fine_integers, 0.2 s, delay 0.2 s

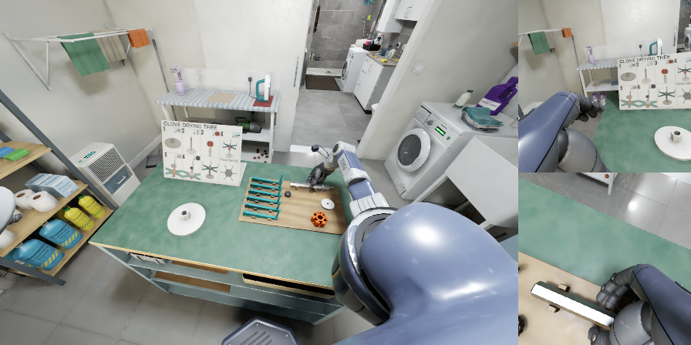R 482 -557 896, -15 56 -81, 68 -54 -50, 33, tips 15 23 124, 24 71 125, 6 71 125, -10 40 66, -21 39 60. L 515 349 1169, 15 -58 -80, -92 21 -32, 96, tips 15 12 123, 21 -106 124, 4 -106 125, -13 -107 122, -28 -104 102. Base. Camera 106 -42 1533, 63 -36 -69, -50 -87 0
48153,-55706,89552,-23269,-9835,-1099,3313,1513,2269,12445,2359,7083,12542,616,7081,12522,-1017,4011,6634,-2146,3932,5959,51528,34914,116889,16221,-22566,8602,9600,1503,1205,12306,2108,-10572,12421,398,-10625,12529,-1253,-10688,12155,-2813,-10439,10220,0,0,0

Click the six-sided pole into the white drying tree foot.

48118,-55726,89509,-23256,-9832,-1088,2225,1513,2769,12444,2359,6493,12544,620,6574,12518,-1021,4011,6621,-2122,3941,5959,51540,34895,116884,16222,-22566,8602,9600,1501,1205,12307,2112,-10571,12422,396,-10625,12529,-1256,-10688,12156,-2816,-10439,10221,6,4,1
